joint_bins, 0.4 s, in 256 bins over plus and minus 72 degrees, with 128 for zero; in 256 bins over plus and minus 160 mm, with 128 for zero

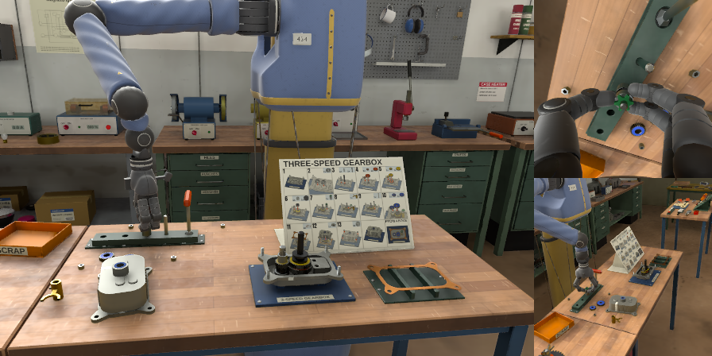R joints 85 72 -118 107 -58 -11 95, 576 -549 51, 2 0 -100, 88 47 2, 15, tips 0 -21 157, 15 16 159, -15 16 159. Torso joints 923. Base. Camera 1659 -273 552, -95 6 -31, 6 100 2

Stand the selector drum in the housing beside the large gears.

129 128 128 129 127 128 128 1 128 128 128 128 127 128 128 127 128 128 128 128 128
